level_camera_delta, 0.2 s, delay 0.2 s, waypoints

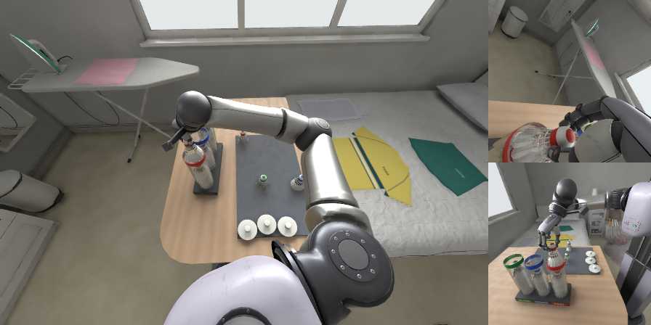R -181 403 337, 0 100 -1, -69 0 72, 22, tips 13 21 105, 19 56 105, 5 55 105, -9 34 53. Base. Head -21 57. Camera 735, 0 84 54, 100 0 0

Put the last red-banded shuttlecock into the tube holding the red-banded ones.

R500550500500500500484t500503499i500499500m500499500r500500500 B500500500 E502499
